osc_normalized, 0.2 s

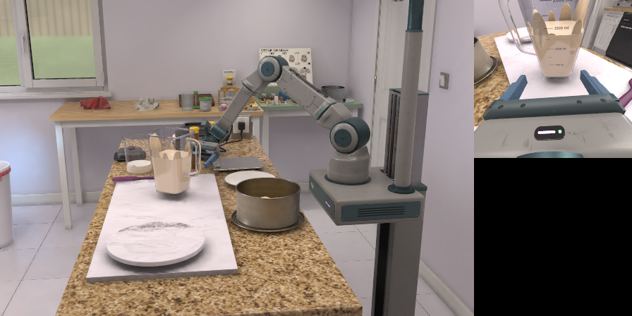R 609 -156 107, 52 80 -30, 84 -53 4, 110. Base. Camera 695 1784 669, -12 -95 -27, -99 13 -1

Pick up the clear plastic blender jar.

[0.077, 0.023, -0.126, 0.051, 0.004, -0.066, -1.00, 0.000, 0.000, 0.000]
